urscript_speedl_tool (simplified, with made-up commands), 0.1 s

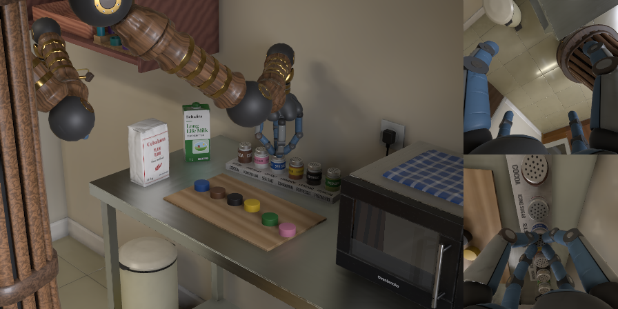R 141 897 2089, 1 100 1, 100 -1 5, 18, tips 0 -20 178, 19 -1 177, -1 18 177, -21 -2 179. L -515 825 2088, 0 100 0, 86 0 -52, 195, tips 0 110 179, 110 0 179, 0 -110 179, -110 0 179. Camera 988, 0 40 92, 100 0 0

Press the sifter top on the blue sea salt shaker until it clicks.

right: speedl(in_tool([0.005, 0.004, -0.059, 0.00, 0.00, 0.00]), a=5)
right: rq_move(245)
right: set_thumb([0.000, 0.035, -0.016])
right: set_index([-0.051, -0.001, -0.025])
right: set_middle([0.000, -0.051, -0.025])
right: set_ring([0.050, -0.005, -0.025])
left: speedl(in_tool([0.008, 0.003, 0.004, 0.00, 0.00, 0.00]), a=5)
left: rq_move(0)
left: set_thumb([0.000, 0.000, 0.000])
left: set_index([0.000, 0.000, 0.000])
left: set_middle([0.000, 0.000, 0.000])
left: set_ring([0.000, 0.000, 0.000])
